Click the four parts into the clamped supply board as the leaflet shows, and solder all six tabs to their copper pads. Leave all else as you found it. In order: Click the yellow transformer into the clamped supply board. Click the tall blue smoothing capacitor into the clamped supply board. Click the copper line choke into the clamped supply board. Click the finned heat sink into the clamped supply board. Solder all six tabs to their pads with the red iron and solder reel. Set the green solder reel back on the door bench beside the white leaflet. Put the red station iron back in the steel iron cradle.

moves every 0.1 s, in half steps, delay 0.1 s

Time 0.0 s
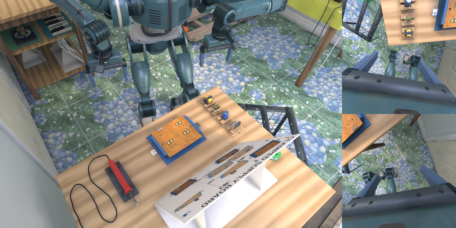C553 R444667414500600500404500471110e392591463 L548668444500600500405500470110e608623488

hold
B504502495
B513506481
B526510463
B537514449
B543516440
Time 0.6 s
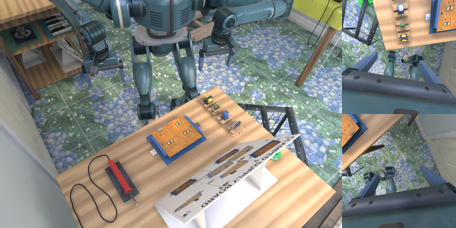C553 R439667410500600500402500480110e392591465 L545668431500600500402500480110e610623468

B544517438
B541515442
B534513452
B523509467
B510504486
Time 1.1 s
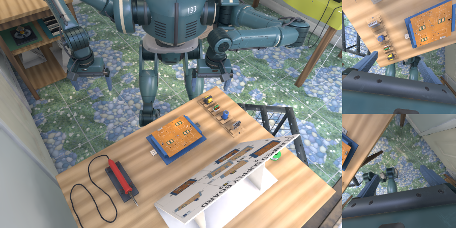C553 R429667404500600500400500500110e394591468 L537668404500600500400500499110e607623429

hold
hold
hold
hold
hold
L503500509500494500460
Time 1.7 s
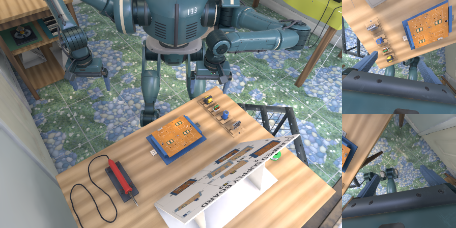C553 R429667405500600500400500500110e394591468 L537668404500600500400500500110e607623428

L506500519500486500460
L510500530500476500460
L513500540500470500460
L515502544500466500463
L515504546500464500500
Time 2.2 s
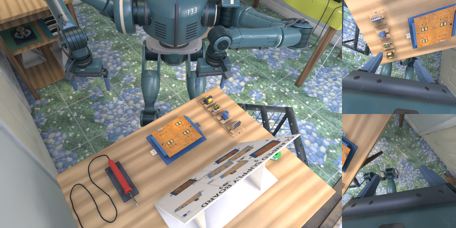C553 R429667405500600500400500500110e394591468 L540668411500600500402500480076e612622432

L515510544500462500500
L513518540500462500500
L511530534500464500500
L510538528500468500500
L508546525502478499500e513512508
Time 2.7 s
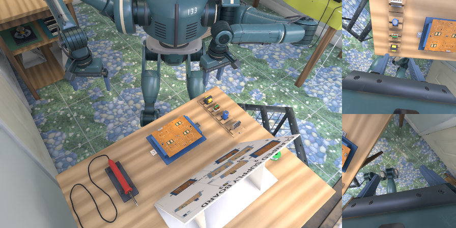C553 R429667405500600500400500500110e394591468 L543673422500600499415500448053e617624436

L507554521502488499500
L505560515
L504564511
L503566508
L502564506
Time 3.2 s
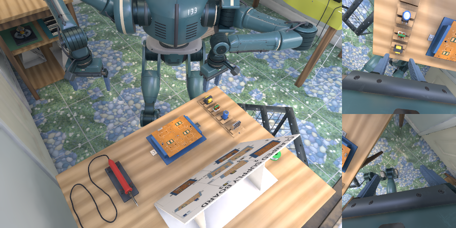C553 R429667405500600500400500500110e394591468 L545689427500600500419500441053e619632436

L501552502
L500538500
L500522500
hold
L500502500
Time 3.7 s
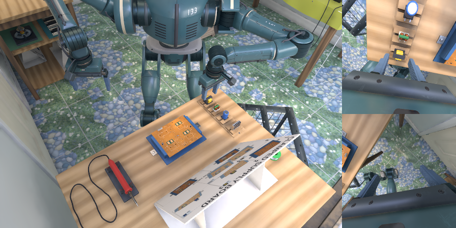C553 R429667405500600500400500500110e394591468 L545700427500600500419500441053e619636435

hold
hold
hold
L500516500
L500532500498500501500e502512499
L500538500e499512498
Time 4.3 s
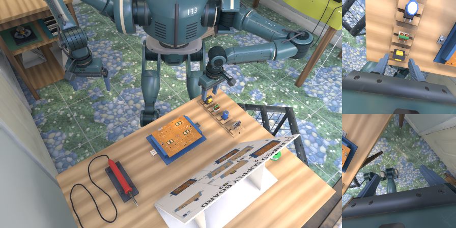C553 R429667405500600500400500500110e394591468 L545702427500600500419500441053e619637435

L500534500
L500520500
hold
L500500500
L500500500500500500471
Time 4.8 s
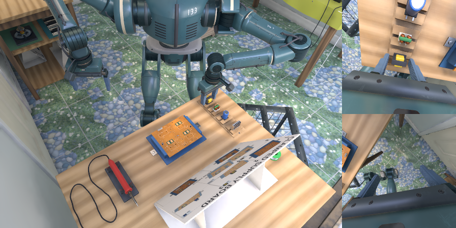C553 R429667405500600500400500500110e394591468 L545708427500600499419500441053e618640435

hold
hold
hold
hold
hold
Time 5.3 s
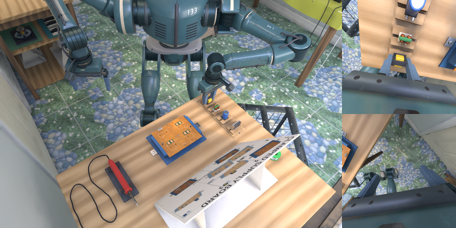C553 R429667405500600500400500500110e394591468 L545708427500600500419500441035e618640435

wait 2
L500484500
L497464497
L487448479
L474444460
L459458440
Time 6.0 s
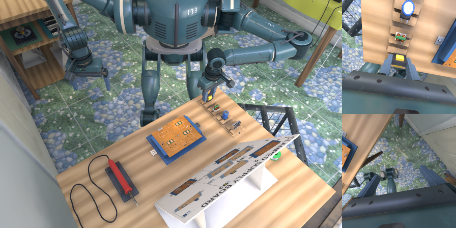C553 R429667405500600500400500500110e394591468 L543700424500600499419500441035e618637434

L447478425
L445492417e439492457
L444498415e436494460
L444500415
L444502415
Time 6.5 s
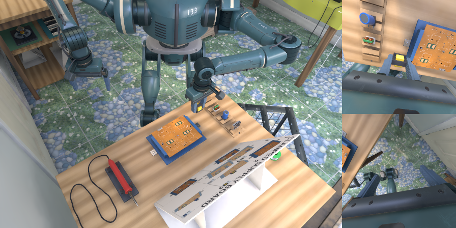C553 R429667405500600500400500500110e394591468 L527696401500600500419500441035e599633421

L444500415
L444500415499500503500
L444500415
L445502417
L449506424
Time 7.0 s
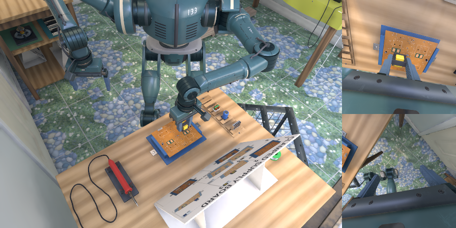C553 R429667405500600500400500500110e394591468 L512696378500600500419500441035e578636414

L459510436
L473516456
L485520475
L494516489
hold
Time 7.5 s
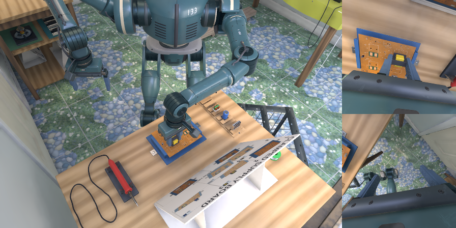C553 R429667405500600500400500500110e394591468 L505699367500600500419499441035e565638413

hold
L502502499
hold
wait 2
L499506498
L497514497
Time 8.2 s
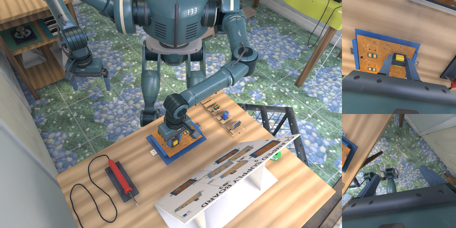C553 R429667405500600500400500500110e394591468 L505700367499600499419499441035e565639413

L497516499
L500514500
L500510500
L500508500
L500510500
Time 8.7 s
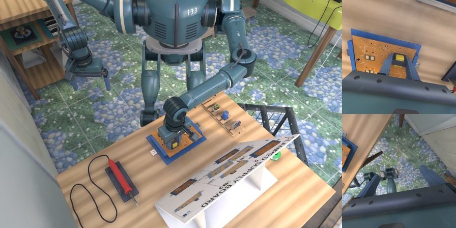C553 R429667405500600500400500500110e394591468 L505704367500600499419499441035e564641413

L500514500
L500520500
L500528500502500499500
L500534500
L500540500
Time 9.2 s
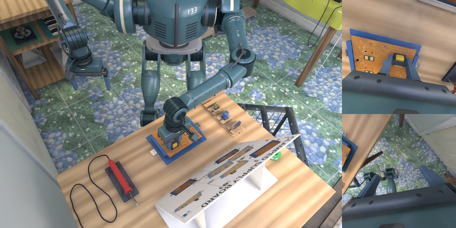C553 R429667405500600500400500500110e394591468 L505704367500600499419499441035e563641413

hold
L502540499
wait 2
L502528499
L500518500
L500508500
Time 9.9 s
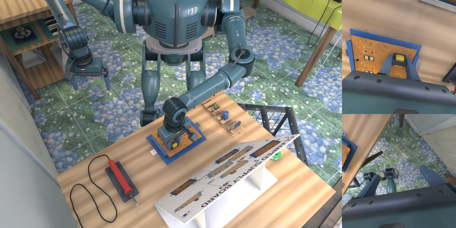C553 R429667405500600500400500500110e394591468 L505704367500600499419500441035e563641413

L500498500
L500494500
L500492500
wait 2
L500494500501500502513
L500498500
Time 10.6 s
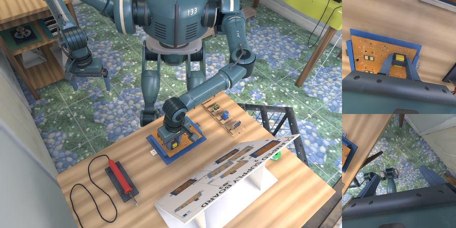C553 R429667405500600500400500500110e394591468 L505704367500600499419500441035e564641413

hold
hold
L500504500
hold
hold
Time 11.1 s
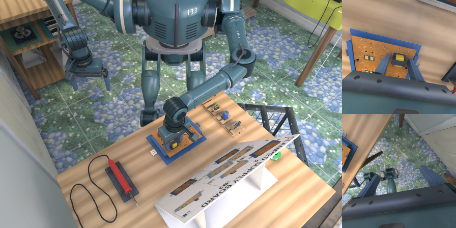C553 R429667405500600500400500500110e394591468 L505704367500600499419499441048e564641413

hold
hold
L500482500
L503460501500500500493
L513434508
L527424518
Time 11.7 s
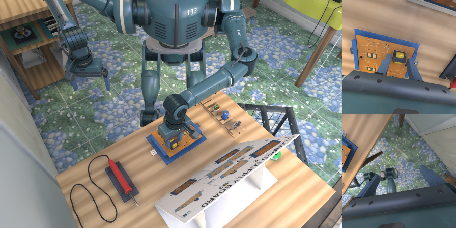C553 R429667405500600500400500500110e394591468 L506696368499600499419499441041e566637413

L554438535
L576464551
L587484558502500499500
L588496561e601488530
L590500561
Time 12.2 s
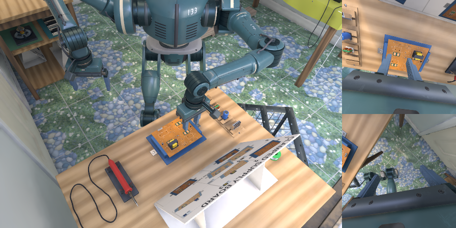C553 R429667405500600500400500500110e394591468 L526686381500600499419499441041e591631418

L590502561
L590502561
L590502561
L589508559
L584518556
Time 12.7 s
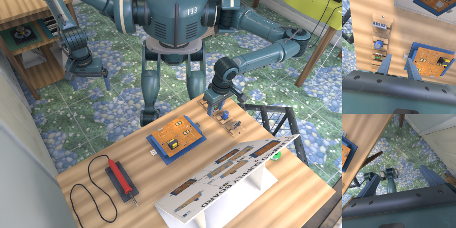C553 R429667405500600500400500500110e394590468 L550686397499600499419499441041e616631433

L566532546
L544544532501500497500
L524546515
L511538507
L504522501
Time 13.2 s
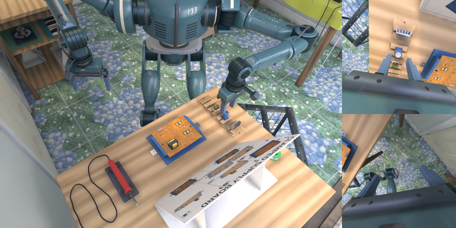C553 R429667405500600500400500500110e394590468 L561697405500600500419500441041e625636443

L502508499
hold
L500500500
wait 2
L498512501
L499524503e503502501
L501532502
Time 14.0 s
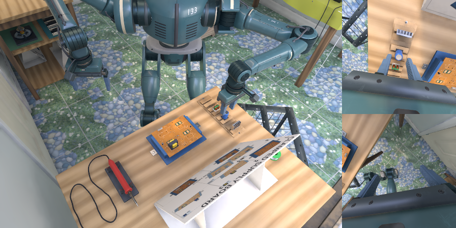C553 R429667405500600500400500500110e394590468 L561699405500600500419500441041e625637442

L500534500
L500534500
L500526500
L500514500
hold
